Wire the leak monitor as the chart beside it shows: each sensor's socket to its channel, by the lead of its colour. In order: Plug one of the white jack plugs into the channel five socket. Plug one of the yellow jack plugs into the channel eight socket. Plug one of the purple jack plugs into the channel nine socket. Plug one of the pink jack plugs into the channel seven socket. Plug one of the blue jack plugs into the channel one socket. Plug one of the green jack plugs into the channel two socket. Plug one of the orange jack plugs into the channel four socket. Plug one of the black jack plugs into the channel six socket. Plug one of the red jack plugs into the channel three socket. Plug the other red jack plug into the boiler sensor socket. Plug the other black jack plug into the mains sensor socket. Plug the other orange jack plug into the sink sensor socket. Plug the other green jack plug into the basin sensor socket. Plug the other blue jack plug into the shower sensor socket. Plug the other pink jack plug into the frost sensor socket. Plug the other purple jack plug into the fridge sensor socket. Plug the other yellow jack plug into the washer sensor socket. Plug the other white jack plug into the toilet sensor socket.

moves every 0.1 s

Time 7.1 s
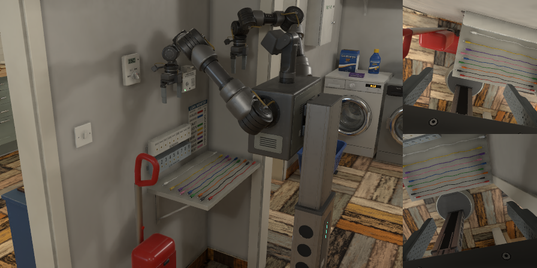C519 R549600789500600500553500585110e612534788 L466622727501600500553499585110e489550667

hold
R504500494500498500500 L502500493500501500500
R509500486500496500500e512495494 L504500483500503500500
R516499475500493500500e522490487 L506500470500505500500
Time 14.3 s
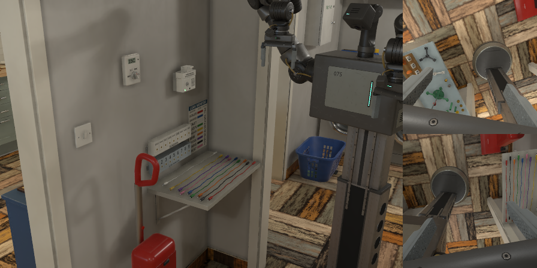C519 R575572669500600500410500544110e564505737 L641594556500600501459500591110e702516545

L498500500 B497499509
B496499502
B488499494
R500500501 B475499484
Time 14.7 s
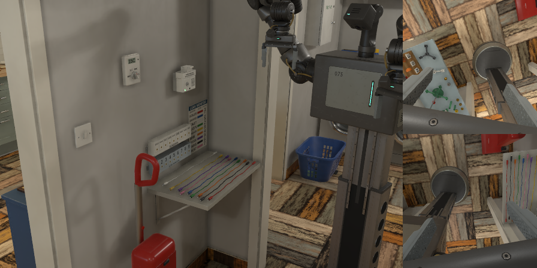C519 R576573670500600501410500544110e565505737 L643595558501600501459499591110e706516548

B461500471
R507498509 L506497508 B451501461
B443502456
B441503455
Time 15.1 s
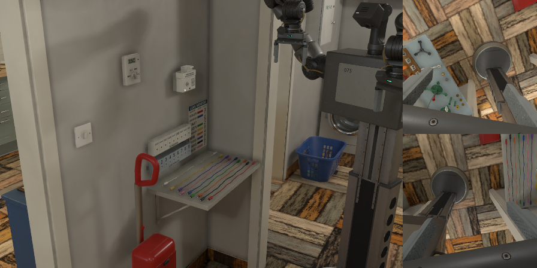C519 R595573697500600500415500552110e586505760 L650594578500600500468500595110e710516559

B441503456
L497502495 B443503459
B451503465
B460502471
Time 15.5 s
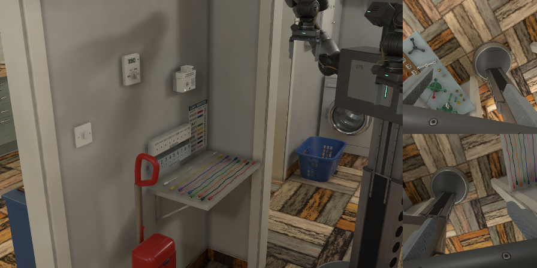C519 R615573720500600500421500561110e615505786 L657594596500600500479500598110e714516571

R499500498 B472502481
B486501490
R495501496 L496502497
B499501501
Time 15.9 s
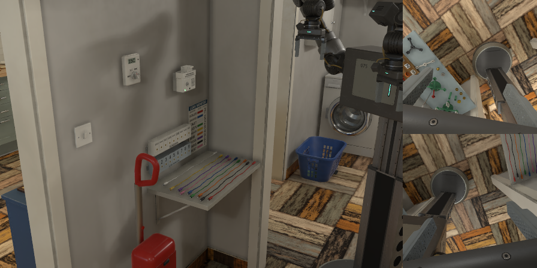C519 R621573726499600500423500564110e625505793 L659594601500600500482500598110e716516575

L496502495
B497501500
B496501499
B495501498
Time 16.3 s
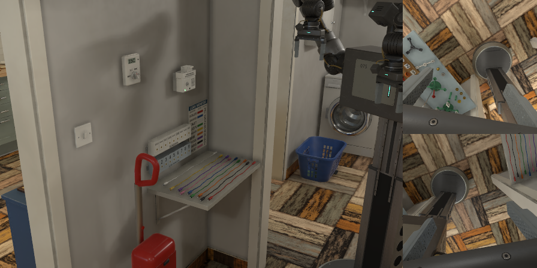C519 R621573726500600500423500564110e626505794 L659594601500600501482499598110e716516575

B494501497
B494501496
B493501496
B493501496
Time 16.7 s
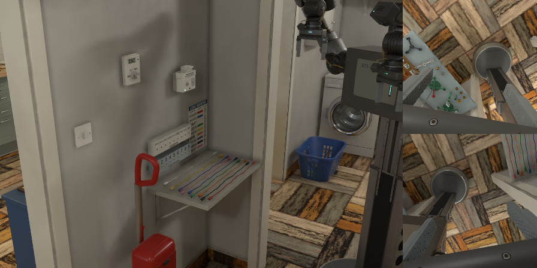C519 R623573729500600500424500565110e629505796 L660595603501600501483500599110e717516577

B492501495
B491501495
B490501495
B490501495
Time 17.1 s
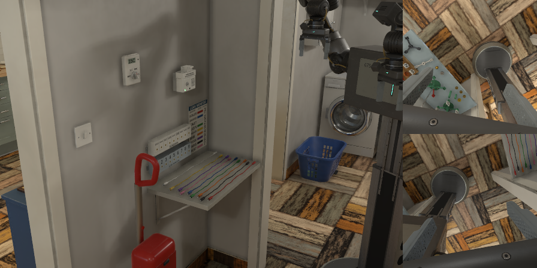C519 R628573733500600500425500566110e634505799 L662594606500600500485500599110e718516579

R499500500 B490501495
B490501495
B490501495
B490501494
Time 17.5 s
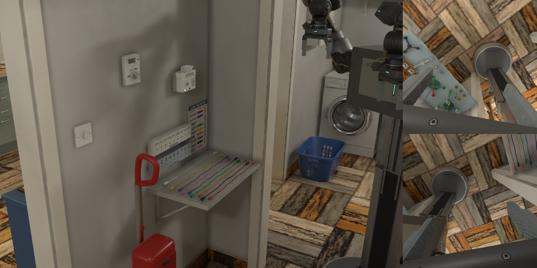C519 R632573736500600500426500568110e640505803 L664594609501600501487500599110e720516581

B489501494
B489501494
B489501495
B490501495
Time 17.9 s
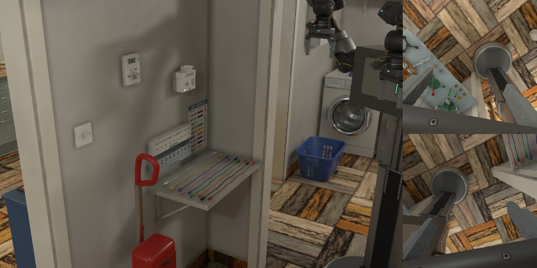C519 R637573740500600500428500569110e646505807 L666594613500600500489500599110e721516583

B490501494
B491501494
B491501495
B492501495
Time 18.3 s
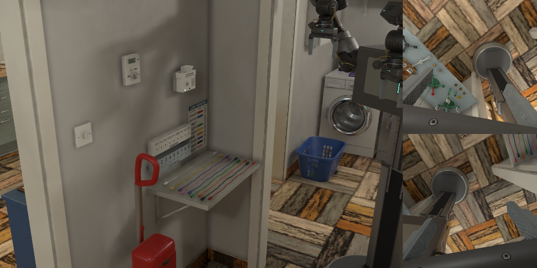C519 R641573744500600500429500570110e652505810 L668594615501600500491500600110e723516585

B492501496
B493501496
B493501496
B494501496
